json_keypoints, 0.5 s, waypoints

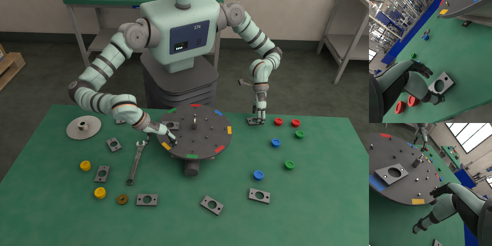R 470 -302 121, -1 1 -100, 49 87 0, 81, tips 12 -8 104, 18 85 106, 3 87 105. L 450 158 35, 0 0 -100, -94 34 0, 55, tips 13 -5 105, 18 -73 106, 4 -73 105. Base. Camera 1055 -495 822, -64 32 -70, 45 89 -1
{"right": {"points": [471.1, -302.5, 240.9, 445.5, -345.4, 120.7, 495.1, -257.9, 121.0], "thumb": [12.3, -8.0, 104.0], "index": [17.6, 85.0, 105.6], "middle": [3.4, 87.3, 105.1]}, "left": {"points": [450.1, 157.9, 154.7, 414.7, 171.1, 34.8, 485.3, 145.5, 34.7], "thumb": [12.6, -5.4, 104.6], "index": [17.7, -73.0, 105.7], "middle": [3.5, -73.3, 105.3]}, "base": [0.0, 0.0, 0.000]}

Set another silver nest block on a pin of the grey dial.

{"right": {"points": [586.8, -404.5, 170.7, 563.4, -448.7, 50.7, 611.2, -360.5, 50.8], "thumb": [12.4, -7.9, 104.4], "index": [17.7, 86.9, 105.5], "middle": [3.5, 87.5, 105.1]}, "left": {"points": [449.9, 157.6, 154.6, 414.2, 170.8, 34.7, 485.3, 145.0, 34.6], "thumb": [12.8, -5.1, 104.2], "index": [17.7, -73.2, 105.7], "middle": [3.5, -73.1, 105.3]}}
